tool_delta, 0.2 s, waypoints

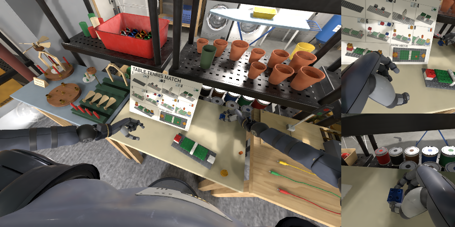R 332 651 421, -64 70 30, 42 0 91, 13, tips 14 26 124, 18 66 125, 7 44 70, -10 40 62, -21 40 56. L -155 562 269, 72 66 -19, -25 0 -97, 32, tips 15 -15 125, 15 -79 125, 6 -44 74, -10 -40 66, -22 -39 60. Camera 1455, 0 83 56, 100 0 0

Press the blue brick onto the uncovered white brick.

R528459504509500491487t505532488i503468486m500500497r500500497l500500498 L500500500500500500501t500500500i500500500m500500500r500500500l501500500
